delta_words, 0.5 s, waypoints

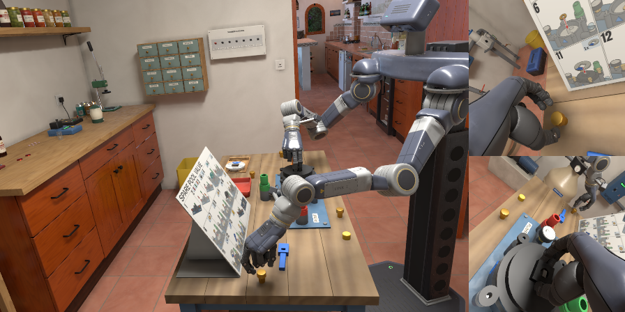R 198 526 1257, -1 100 -1, -14 -2 -99, 30, tips 15 24 124, 23 69 125, 7 69 125, -10 43 56, -22 42 51. L 13 610 779, 0 100 0, 95 0 32, 38, tips 15 -20 125, 23 -73 126, 7 -73 126, -10 -40 66, -21 -40 59. Base. Camera 659, -3 34 94, 100 10 0

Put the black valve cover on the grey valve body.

R down 11 tipaway 0 close 15t504530490i498483495m499485495r500500500l500500500 L right 0t500500500i500500500r500500500l500500500 B500500500
